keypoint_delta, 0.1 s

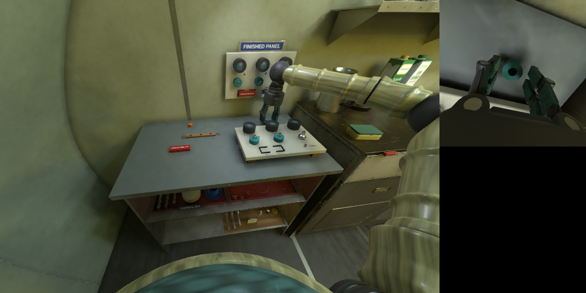R 265 398 707, 0 100 0, 99 0 14, 56. Base. Head -8 40. Camera 437, 0 64 76, 100 0 0

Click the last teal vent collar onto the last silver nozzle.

R500514499499499501499499501 B500500500
